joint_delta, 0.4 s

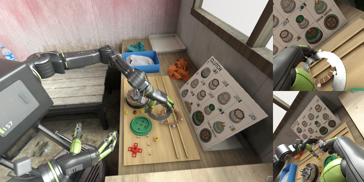R joints 34 23 -24 123 65 -62 87, 430 27 1077, -19 97 -11, 96 16 -24, 96, tips 15 -12 123, 21 106 124, 4 106 125, -13 107 122, -28 104 102. L joints 77 53 -79 94 50 -71 65, 590 302 908, 3 -3 -100, -95 -32 -2, 96, tips 16 18 119, 21 -113 120, 4 -113 121, -13 -108 121, -31 -109 99. Torso joints 381. Base. Camera 648 -151 1477, -26 68 -69, 95 32 -4

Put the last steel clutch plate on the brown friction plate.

R500500500499500500500500 L489677536640580537411500t499496501i500504501m500502500r500503501l500499499 B500500500
